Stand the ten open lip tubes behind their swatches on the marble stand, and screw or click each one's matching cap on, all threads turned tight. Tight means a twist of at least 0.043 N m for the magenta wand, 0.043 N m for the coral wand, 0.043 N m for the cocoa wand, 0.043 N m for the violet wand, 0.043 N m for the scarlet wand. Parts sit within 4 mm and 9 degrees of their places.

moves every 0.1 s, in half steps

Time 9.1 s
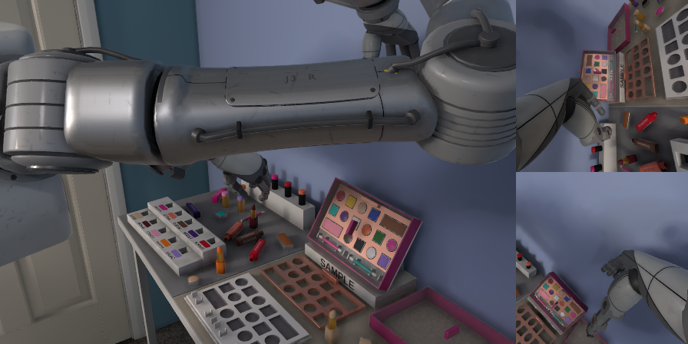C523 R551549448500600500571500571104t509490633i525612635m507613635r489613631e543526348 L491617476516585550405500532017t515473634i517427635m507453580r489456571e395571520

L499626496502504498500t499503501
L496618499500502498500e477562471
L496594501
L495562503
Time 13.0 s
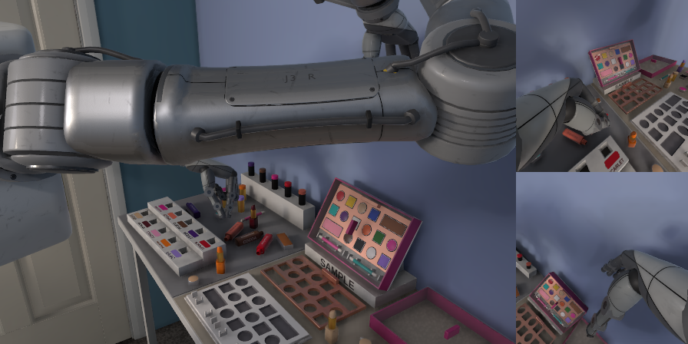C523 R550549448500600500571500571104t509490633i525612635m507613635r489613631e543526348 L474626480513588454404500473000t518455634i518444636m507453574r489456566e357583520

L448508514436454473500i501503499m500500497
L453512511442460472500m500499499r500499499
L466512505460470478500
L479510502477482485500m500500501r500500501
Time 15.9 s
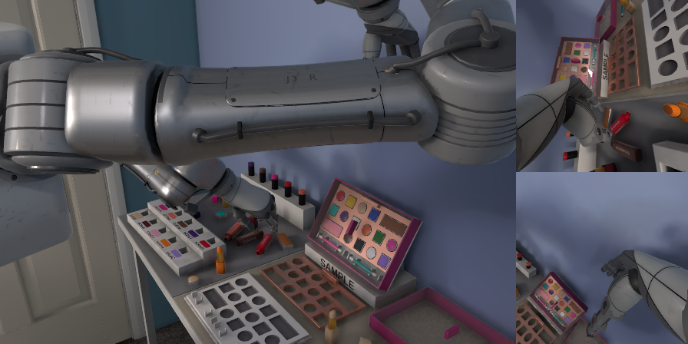C523 R551549448500600500571500571104t509490633i525612635m507613635r489613631e543526348 L495639482517586548406500534022t514475634i516422636m507453580r489456571e391582516

L498528500
L498512500
hold
hold
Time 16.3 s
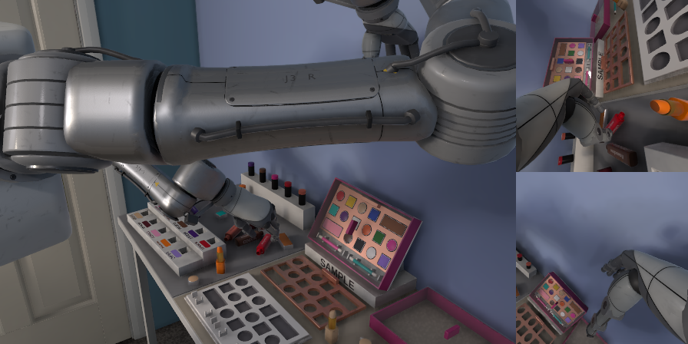C523 R550549448500600500571500571104t509490633i525612635m507613635r489613631e543526348 L495643482519585549407500536022t514475634i516422636m507453580r489456571e391584515

R496498499
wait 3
L496498501
hold
hold
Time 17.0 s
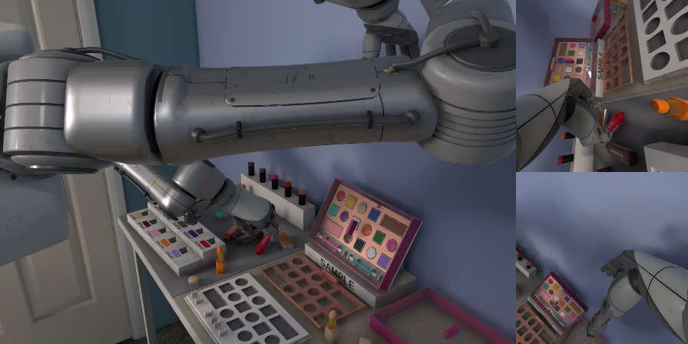C523 R550549448500600500571500571104t509490633i525612635m507613635r489613631e543526348 L495643482519585549407500536022t514475634i516422636m507453580r489456571e390584515

hold
L497516504t501497500i500502500
L497532504502500500500t501495500i500504500
L496534501
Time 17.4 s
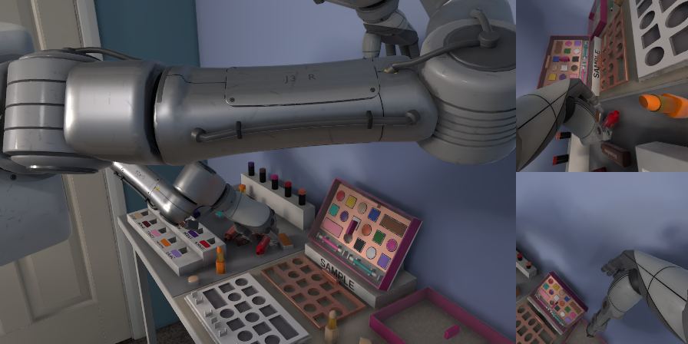C523 R550549448500600500571500571104t509490633i525612635m507613635r489613631e543526348 L495648483519585550407500536017t515472634i516424636m507453580r489456571e390586514

L496526499t501496500i500504500e500512490
L498514500t501496500i500504500e501504496
L498504502i500504500e502500498
Lt501497500i500504500e502500500
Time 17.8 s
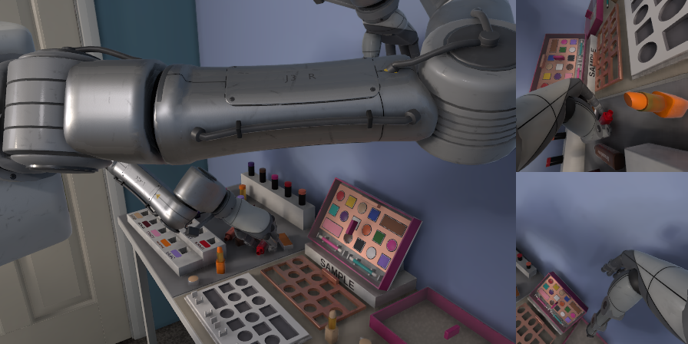C523 R550549448500600500571500571104t509490633i525612635m507613635r489613631e543526348 L495651483519585550407500536011t516468634i517428636m507453580r489456571e390588512

Lt501496500i500504500
Li500505500
L498496500t500496500i500505500
L498484500t501496500i501505500
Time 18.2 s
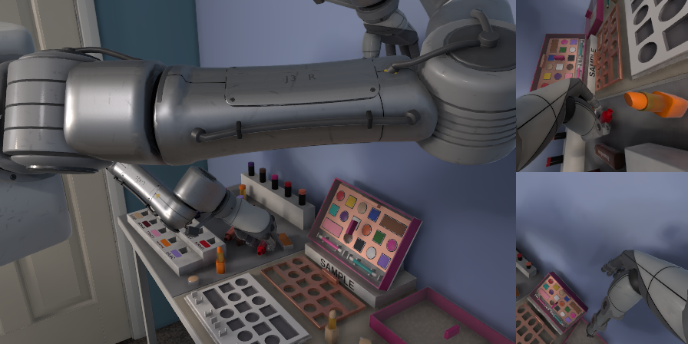C523 R550549448500600500571500571104t509490633i525612635m507613635r489613631e543526348 L495650482519585550407500536006t516465634i516432636m507453580r489456571e390588512

L496464499498498500500t501497499i501504499
L491432502489492502500t502489497i502512496m500500498r500500498
L485406501478486506500t504482493i503520492m500500496r500500497e505442536
L473410505457472512500t504479493i503521492r500500497e490440539
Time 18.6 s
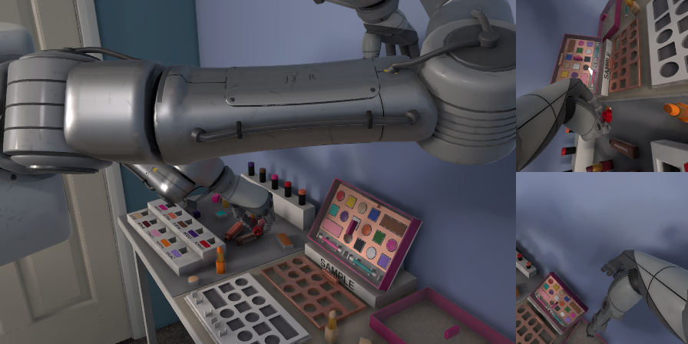C523 R550549448500600500571500571104t509490633i525612635m507613635r489613631e543526348 L493635482513591540404501528004t516464634i517434635m507453578r489456569e390581517

L460428506436460514500t504479492m500500497r500500497e467456534
L451450508424454511500i503520492m500500497r500500497
L449470510422454504500t502479492i503521492m500500497r500500497
L447486510421454496500t502479492m500500497r500499497
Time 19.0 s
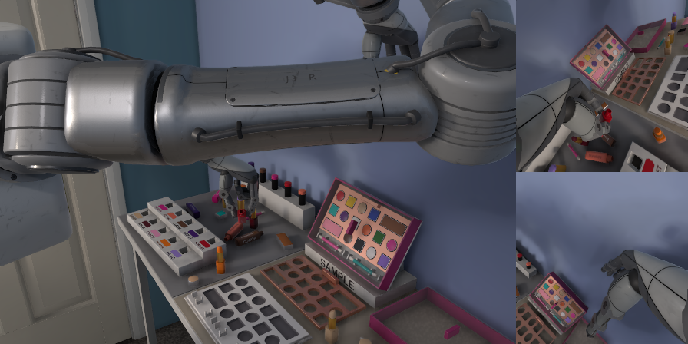C523 R550549448500600500571500571104t509490633i525612635m507613635r489613631e543526348 L482627482502599487400501494004t516463634i517434635m507452574r489456565e377576523

L443494509422452490500t502479493m500500497r500499497
L441500508426452483500t502479493m500500497r500499497
L442504506427454477500t502479492m500500497r500499497
L444508503434458472500t502479492m500500497
